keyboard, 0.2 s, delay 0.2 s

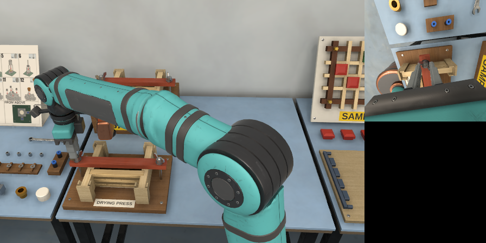R -331 676 712, -1 100 -1, -4 1 100, 22. Camera 802, -1 63 78, 100 2 0

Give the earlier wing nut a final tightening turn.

> d1 r12 z8
